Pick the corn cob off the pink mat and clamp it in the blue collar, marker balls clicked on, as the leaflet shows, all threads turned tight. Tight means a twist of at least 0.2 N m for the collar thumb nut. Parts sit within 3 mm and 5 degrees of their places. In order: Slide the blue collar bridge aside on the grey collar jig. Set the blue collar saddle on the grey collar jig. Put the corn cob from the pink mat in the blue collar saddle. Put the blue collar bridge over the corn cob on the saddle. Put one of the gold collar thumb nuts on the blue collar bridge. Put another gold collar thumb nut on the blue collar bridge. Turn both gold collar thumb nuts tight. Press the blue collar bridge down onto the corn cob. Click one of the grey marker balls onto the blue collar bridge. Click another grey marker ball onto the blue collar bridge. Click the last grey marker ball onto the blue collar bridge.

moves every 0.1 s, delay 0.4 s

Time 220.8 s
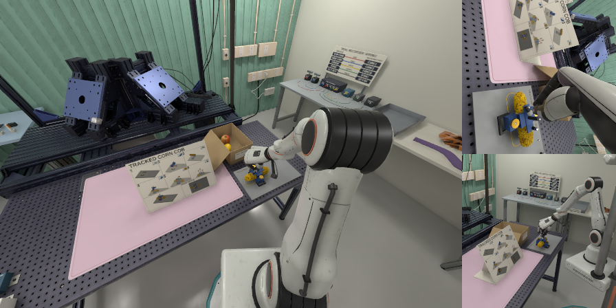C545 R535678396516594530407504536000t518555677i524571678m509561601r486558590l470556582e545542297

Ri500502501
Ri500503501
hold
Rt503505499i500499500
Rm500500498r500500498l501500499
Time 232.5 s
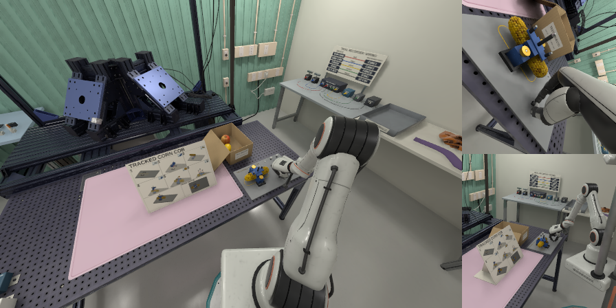C545 R583705403532592520439504579002t523550676i523584678m510564589r486561580l469560572e562557314

Rt501498500i500502500
Rt500494500i499506500m500499502r500499502l500499502
Rt500492500i499510500m499501505r500498506l500500504
Rt499493500i499510500m499500507r500498505l500498505
Ri499508499m500496508r500498509l501497508
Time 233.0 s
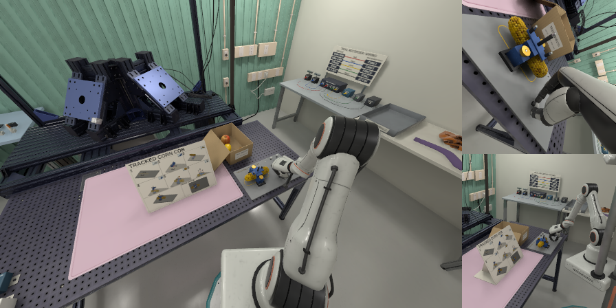C545 R583705403532592520439504579006t522548677i522586678m510564589r486561580l469560572e562557314

Rm500498509l501498505
Ri499500500r500499507l501500504
Ri500497501m499502505r500500503l501500502
R500497499i500495501m500500503r500500503
R499495499m500500503l500499502
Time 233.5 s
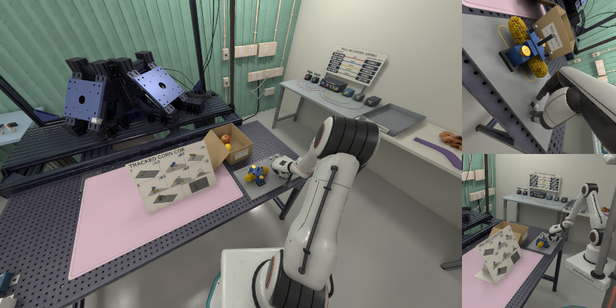C545 R583705403532592520439504579019t522539677i521597678m509563597r486558586l469557578e562557314

R499491499l500499502
R499487499499498500500t499497500i500501499
R497483499498496500500t499492500i500508499
R496480499497494501500t500487500i500513500l501500500
R494476500496491501500t500483500i500517500
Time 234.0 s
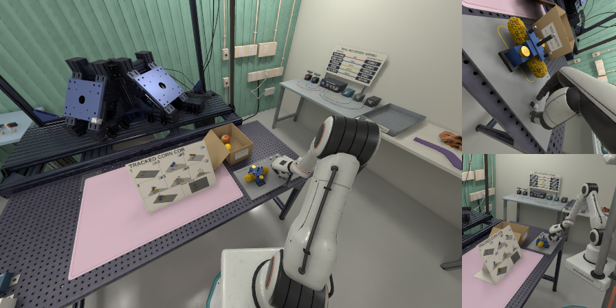C545 R583704403532592520439504579018t522539677i521595679m509562605r486557594l469556583e562557314

R493474499495488501500t501482500i500517500
R492473499494486502500t500482500i500517500
R492473499494485502500t500484500i500516500
R492473499494484502500t500489500
R491473499494484502500
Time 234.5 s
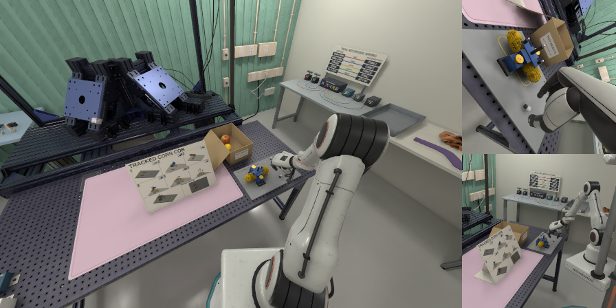C545 R581695403530593520432507573037t521526677i521607678m509562606r486557594l470556584e560552309

R491474499494484502500
R490474499494484502500
R489477499495484502500
R488480500495484503500
R485484499495484503500
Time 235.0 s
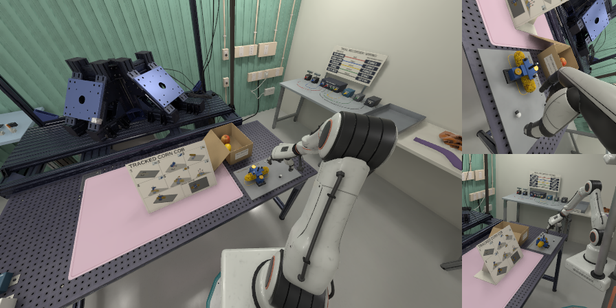C545 R576680403522596518414511549070t521504677i521628678m509562606r486557594l470556584e559550306

R483488499496484502500
R479492500497484502500
R476496500496485503500
R476500500496485503500
R476503499497484503500
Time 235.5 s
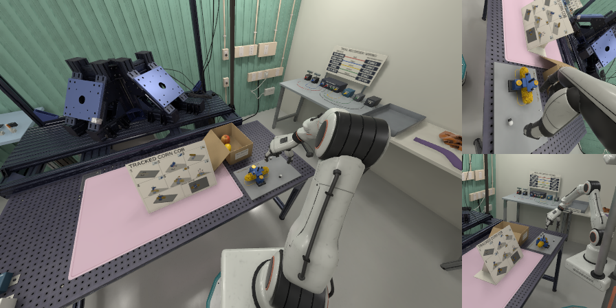C545 R569669403514598515403511520070t521503677i521629678m509562606r486557594l470556584e558552309

R477506499498485503500
R478509500498485503500
R480512500498485503500
R482515499498486503500
R485516499499487503500
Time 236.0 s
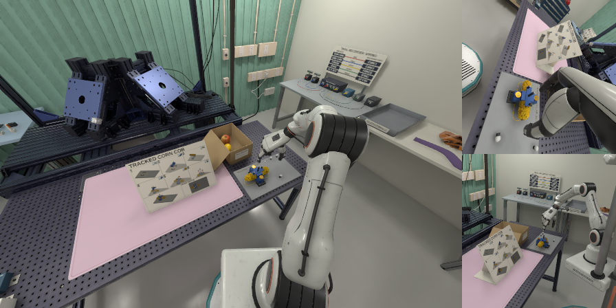C545 R557667403506599512401508489070t521503677i521629678m509562606r486557594l470556584e556556315

R488516499500489502500
R492514499500493501500
R494511499499495501500
R497508499
R499504500
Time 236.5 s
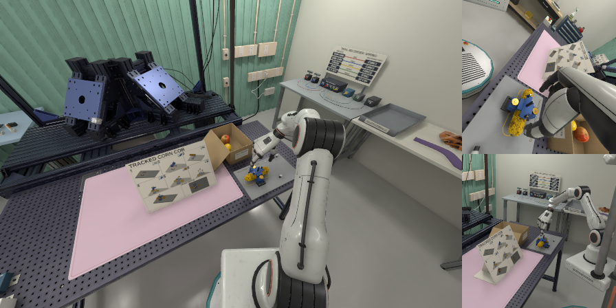C545 R546675404498599510407502462070t521503677i521629678m509562606r486557594l470556584e554564324

R500501499
hold
hold
R500502499t500505500i500496500
R500505499
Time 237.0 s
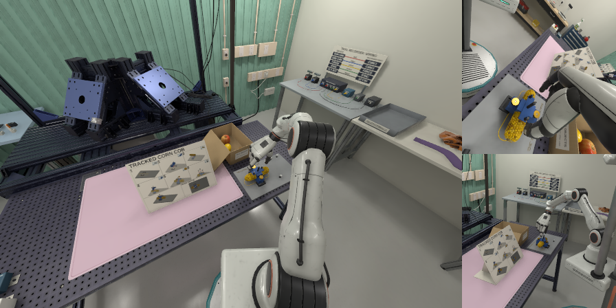C545 R543680404496600509411501455070t521503677i521629678m509562606r486557594l470556584e553569328

R500509498t500502500i500498500
R501512498500499500500t500508500i500491500m500500497r500500497l500500498
R501515499t500501500i500497500m500500499r500500499l501500500
R500514500t500507500i500493500m500500498r500500498l500500499
R500510499t500497500i500505500m500500502r500500501l500500501
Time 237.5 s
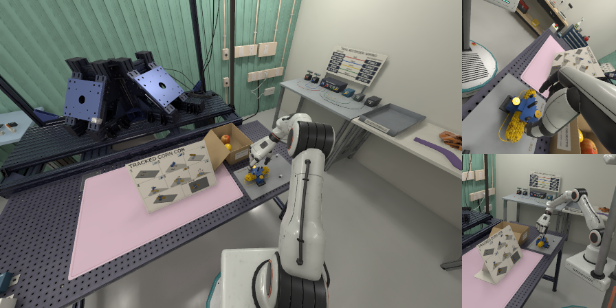C545 R543682404496600509411500455065t522507677i521625678m509562606r486557594l470556584e553569328

R500507498l500500501
Ri500505500
hold
hold
Rt500502500i500497500
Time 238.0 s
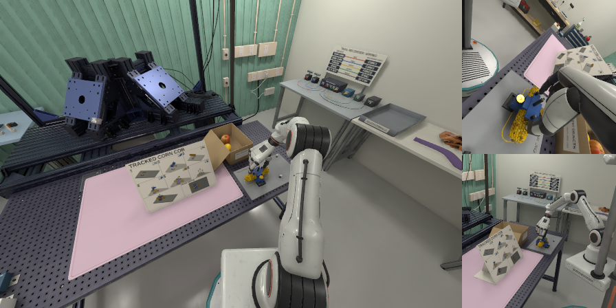C545 R543689403496600508411500454059t522511677i521622678m509562605r486557593l470556584e553572331

Rt500508500i500492500
Rt500512500i500488500
Rt500501500i500498500
Rt500507500i500492500m500500497r500500498l500500498
Rt500516499i501484499m500499495r500500496l501500496
Rt501522498i502478498
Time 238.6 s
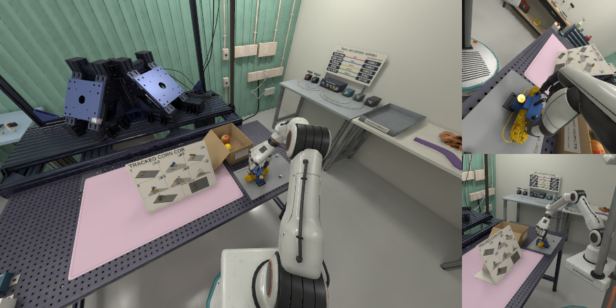C545 R543690403496600509411500454059t522511677i521621678m509562606r486557593l470556584e553573331

Rm500500495r500500496l501501496
Rt501524497i502476497m500500495r500500496l501501496
Rr500500496
Rm500500496r499501496l500501497
Rm500500496r499501496l500501497
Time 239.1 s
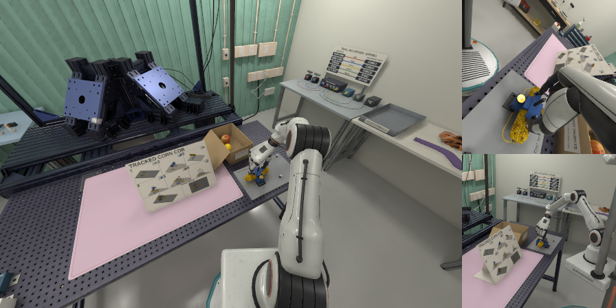C545 R543690403496600509411500454050t521517677i521616678m509561601r486557590l470556581e553573331

hold
R501499498m500500496r500501496l500501497
R502499496
R502499494i502476497m500501497r500502498l500501498
R503500493t502519498i502480498m500502498r499502499l500501499
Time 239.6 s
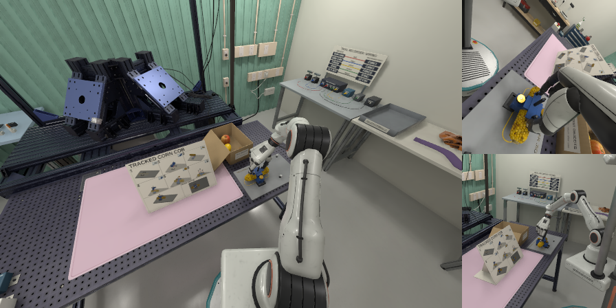C545 R543690403496600509411500454050t521517677i521616678m509562595r486558584l470557576e553573331

R503504493499500499500t502513499i502489499r499502499
R502504495498500499500t502509499i502493499r499502499
R501505498497500498500t501505500i501496500
R499507500496500497500t501503500i501499501
R498508501495499497500t501501500i501500501m500500501r500500501l501499501
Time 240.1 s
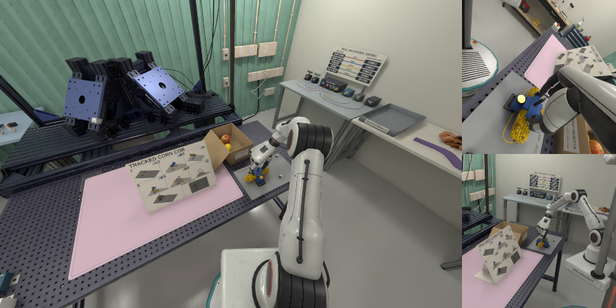C545 R544689402496599509411500455043t520521676i521609677m509563590r486559580l469559573e554571330

R501499499501500501500t501499500i501502501m500500503r500499503l501499503
Rm500499505r500498504l501498504
Rt500505500i500496500m500499505r500499504l501499504
R499501498i500497500m500499504r500499503l501499503
Ri500496500m500500503
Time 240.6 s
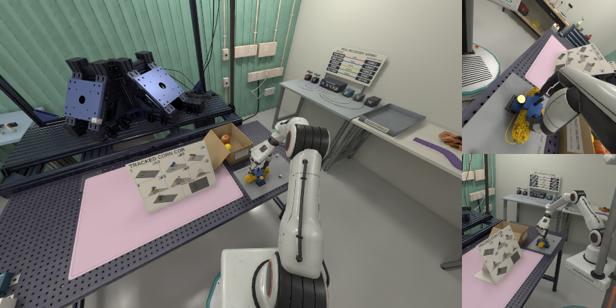C545 R544689402498600503411499455045t521520677i521610678m509564589r485561580l469559572e553574333

hold
Rr500500501
R500500499t501499500i501502500m500499503r500500503l501500502
R500499499t500491500i500511500m500499507l500500504
R500498499t500487500i500515500m500500508r500500503l500500504
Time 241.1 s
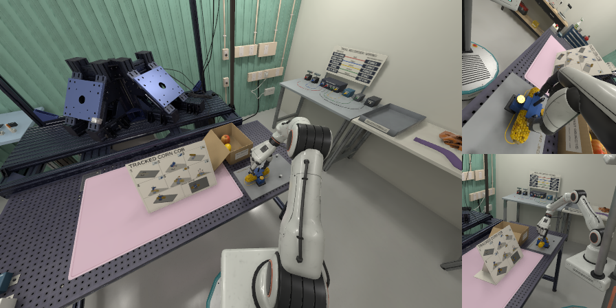C545 R544688402496600506411499455044t521520677i521610678m509562596r486559586l470557578e554572331

R500500498500500498500t500488500i500515500r500500503
R500505497497499496500i500507500r500500503l500500502
R499507498494499496500r500500503l500499502
R497503503i500499500r500499502
R495498508499500499500l501499501
R493499512r500499501l501499501
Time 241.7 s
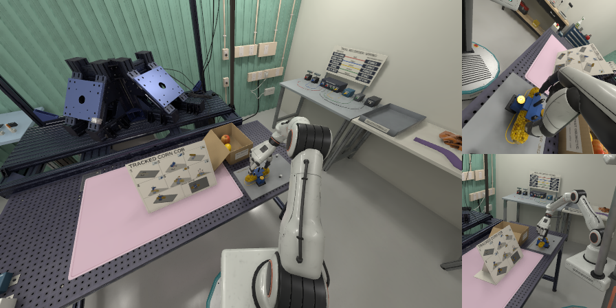C545 R544689401498600505411501455065t521508677i521626678m509562605r486559590l469557582e554572331

R491503515r500499501
R491510516
R493514513
R496516508
R499515503
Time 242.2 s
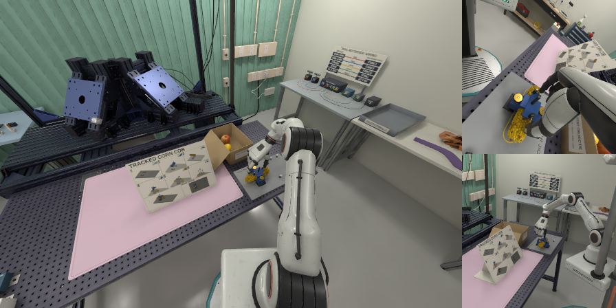C545 R542690405501600500411501454066t521506677i521626678m509562605r486558593l470555585e552578335

R501512499
R501508497
hold
hold
hold
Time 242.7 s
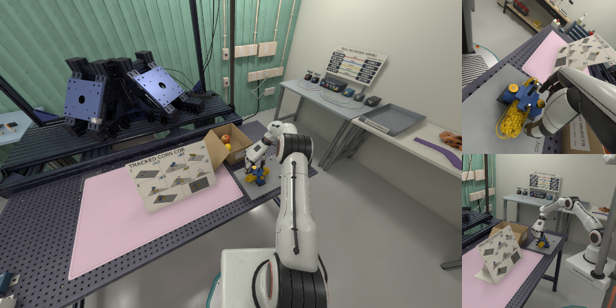C545 R539698410501600499411501455066t521506677i521626678m509562605r486557594l470555585e551587339

hold
R501499498
R501499497
R502500496
R502500495
R502500495
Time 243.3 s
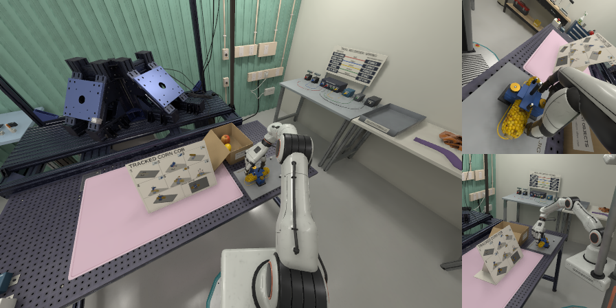C545 R539700410501600500411501455066t521506677i521626678m509562605r486557594l470555585e551587340

R502499495t501501500
R502499495t502501500
R502499495i501501500
R500499499
R500499500t506501500
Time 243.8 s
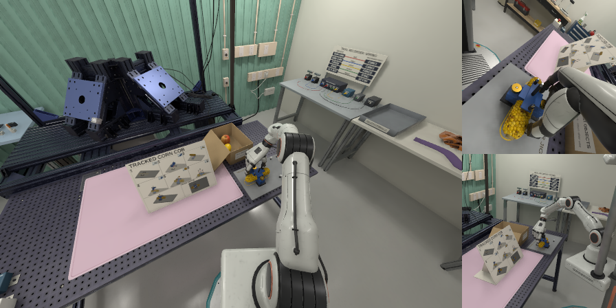C545 R540700408501600500411501454066t520506677i521626678m509562605r486557594l470555585e551586339

hold
Rt505501500i501500500
hold
Rt505501500
Rt506501501
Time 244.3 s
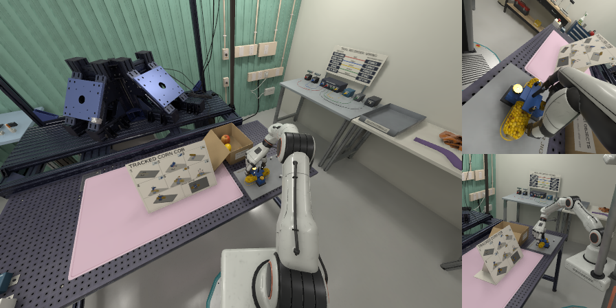C545 R540700408501600500411501454066t519507676i521626678m509562605r486557594l470555585e551586339

R499497501
R498496503
R498495503500501501500
R499495501t503500500
R501492499t501500500i499500500
R501488499499501500500t498501500i499498500
R503484499499503501500t497506500i500492500
R505483499499504502500t496510500i500489500
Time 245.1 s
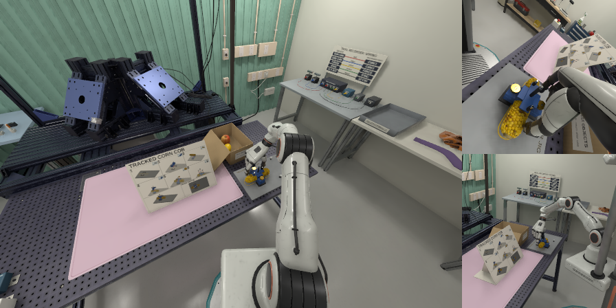C545 R540699410501600500411501454065t524508677i522626678m509562605r486557594l470555585e551587339

R508483499498506502500t498510500i500489500
R510483499497509503500t499509500i500489500
R514484498497512504500t500509500i500488500
R516487498496514505500t500509500i500488500
R516489498495514505500t500509500i500488500
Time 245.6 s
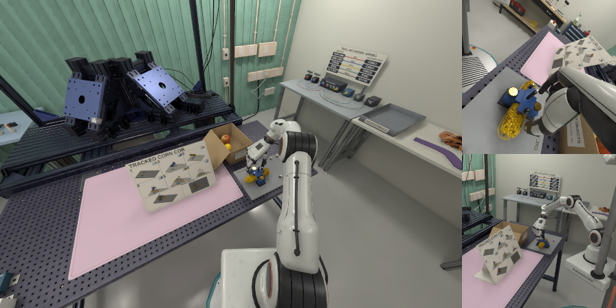C545 R541692410499600499409499458057t522513677i522619678m509562605r486557594l470555585e552584338

R517489498495514505500t500510500i500494500
R517490498495515505500t500505500i500498500
R518491498495515505500t501508498i501490498m500500499r500500499l500501499
R519494498494514504500t500503500i500497500m500499500r500500501l501500500
R519496497494515504500t500505499i500496499r500501500
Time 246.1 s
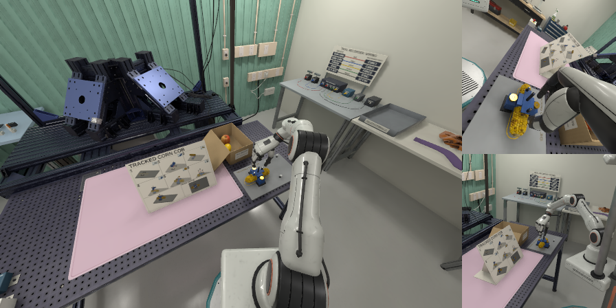C545 R547685409491599493403489480033t522527677i522601678m509562605r486557594l470555585e559581335

R519498497494515504500t500512498i501491498m500500497r500501497l501500497
R520498497493514504500t499501500i499500500m499500500r500500499l500501500
R521499498493514503500i499504501r500499501l500500501
R521500498493514503500l500500502
R520500497492514503500m500500501r500500501
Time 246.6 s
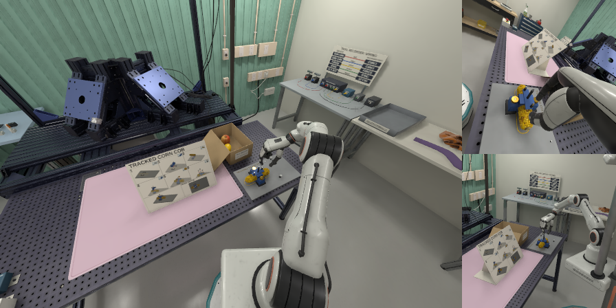C545 R557681408479597487402480510020t522536677i522594678m509561605r486557594l470555585e567581332

R519501497492514502500
R519503498492514502500
R518506498492514502500
R517509498491514502500
R516511498490514502500
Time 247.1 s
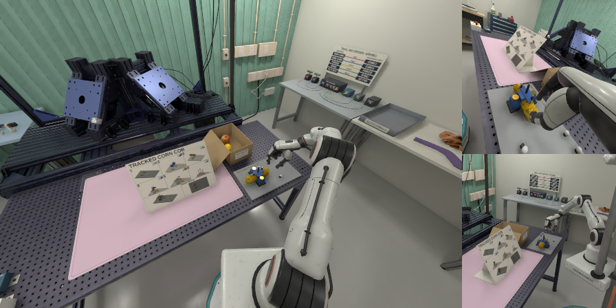C545 R567681406468593480411477539020t521537677i522595678m508562605r486557594l470556585e575584329

R514513498490513502500i500501500
R514516497490513501500
R513516498490513501500
R512516498490513501500
R511516499491511500500
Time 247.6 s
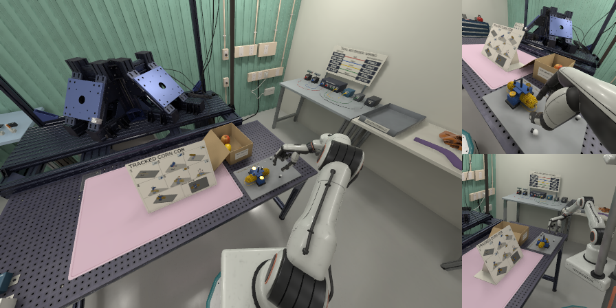C545 R577684405458587475426483565020t521537677i522595678m509562605r486557594l470556585e582588328

R508515499493508500500
R506513498495506500500
R504510498497504499500
R502506499499502499500
R500504500
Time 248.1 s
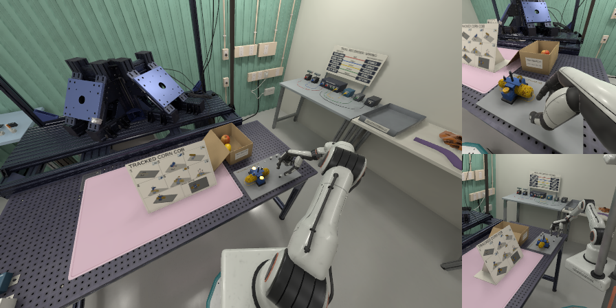C545 R583693405448580469444496583020t521537677i522596678m509562605r486557594l470556585e587594327

hold
R499500499
hold
hold
hold
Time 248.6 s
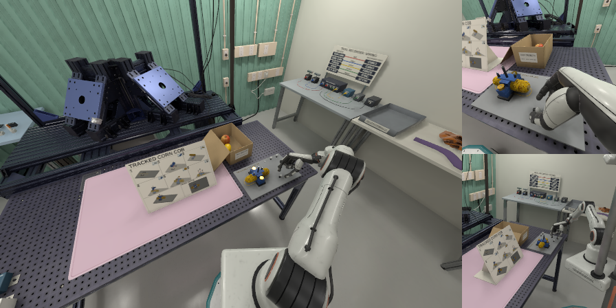C545 R586699404446578468450500586020t521537677i522596678m509562605r486557594l470556585e588598328

hold
R499499499
R498499499
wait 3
R500500499500501500500t501502500i500499500
R500503499500502500500t501507499i500495499m500500498r500500498l500500498
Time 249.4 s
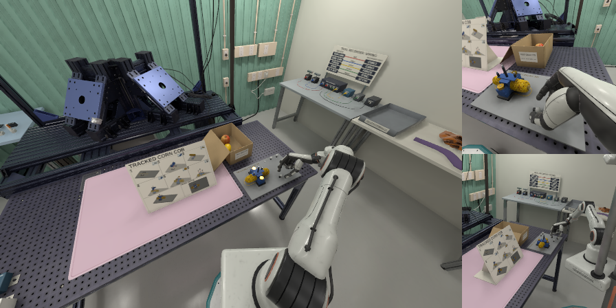C545 R585699404446578468450500586020t521537677i522596678m509562605r486557594l470556585e588597328

R499507499500502500500t501502500i500499500m500501500r499500500l501500500
R498510499500502500500t500506499i500495499m500500498r500500498l500500498
R498511499500502500500t500498500i499501500m500500501r500500501l500500501
R499510499i499501500m500500501
R500508499t500496501
R500505500
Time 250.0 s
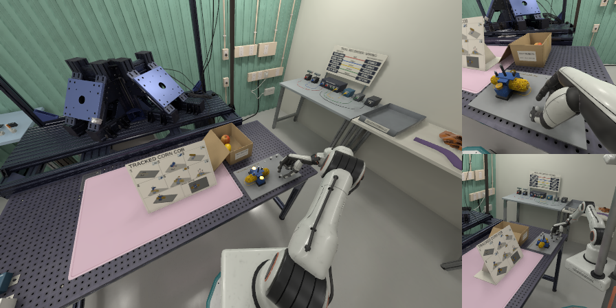C545 R585701404445578469452500588015t522541676i522593678m509562604r486557593l470556584e588598328

R499502499
Rt498499500
hold
Rt498503500i500499500
Rt498504500i500497500
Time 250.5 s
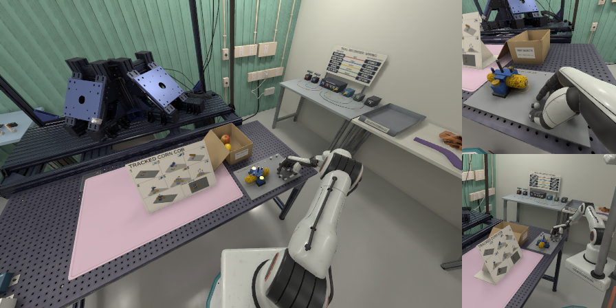C545 R585706405445578470453501588017t523539677i522594678m509562605r486557594l469556585e589601328

hold
Rt498505500i500496500
Rt498505500i500496500
Rt498505500i500496500
Rt498506499i500496500
Rt498506499i500496500
Ri500496500
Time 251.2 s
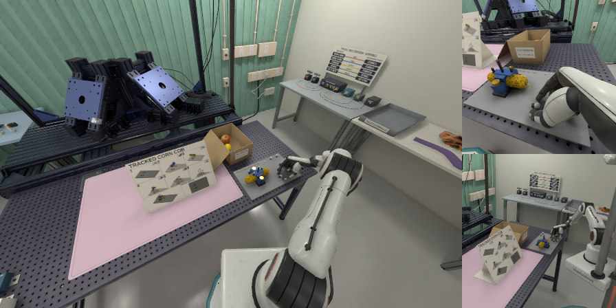C545 R585706404445578470453501588013t523542677i522592678m509562605r486557594l469556585e589601328

R499501499t498504500i500495500
Ri500495500
Rt498504498i500495498l501500499
Rt499513495i502487495m500500496r500501496l501500497
Rt501522492i504479492r500500496l501501496
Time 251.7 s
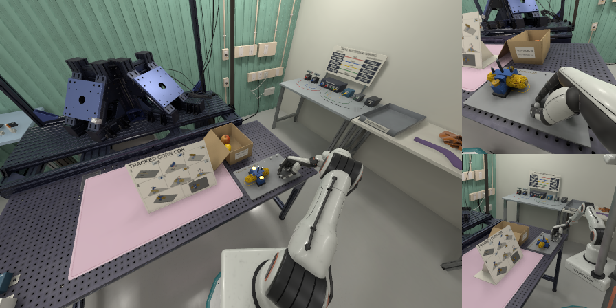C545 R585706405445578470453501588004t523549677i522587678m509562605r486557594l469556585e589601328

Rt501524492i504478492m500500495r500500496
Rm500500495r500500496l501501496
Rt500522492r500500496
Rm500500496r500501496l501501497
Rm500500496r500501496l500501497
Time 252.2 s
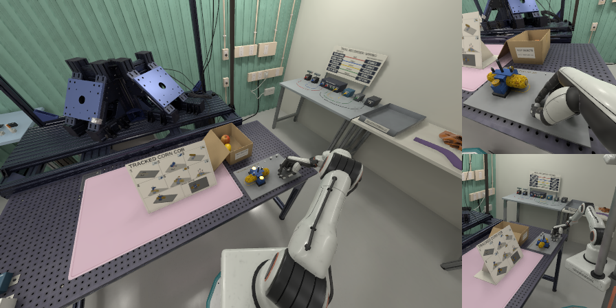C545 R585706405445578470453501588001t523551676i523583678m509562602r486557591l470556582e589601328

hold
R499499499i503478491m500500496r499501496l500501497
R499497499m500500496l500501497
R498492499
R498488499501500500500t501515495i503484494m500501496r500502498l500501498
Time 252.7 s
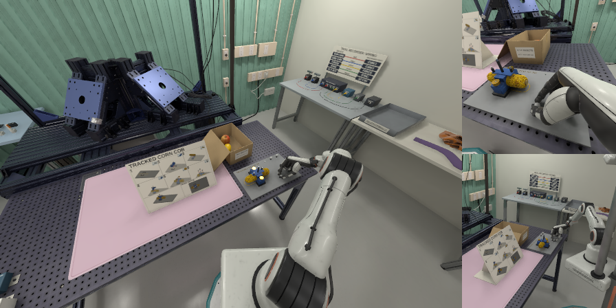C545 R585706404445578470453501588000t524552676i523583678m509563596r486558585l470558577e589601328

R497484499503499499500t501508498i502491497r500502498
R495480498505498498500m500501498
R492477497507498496500i501490497r500502499
R490475496508497495500
R488473495510496494500t502510497i501489497
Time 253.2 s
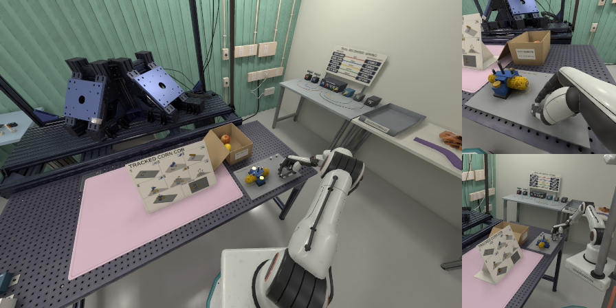C545 R585704404445578470453500588000t522552676i522584678m509563591r486559581l469559573e588598328

R486473495512495493500t502513496i502487496
R485474494513494492500t501509497i501490497
R484475494514494492500t502511496i502488496
R484475494514494492500t502514496i502485495
R484475494513494492500t502512497i502487496
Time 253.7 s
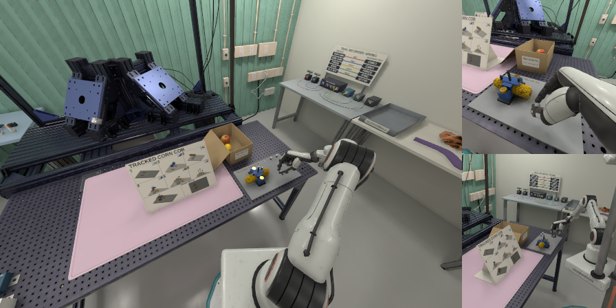C545 R581692404453586480448492585001t522551676i522584678m509564589r486561579l469560572e583581323

R482478494512494491500t501510497i501489496
R480482493512494491500t502512496i502487496
R478486493512494491500t502510497i502489497
R477490492511494491500t501508497i501490497
R474493492511494490500t501511497i502488496
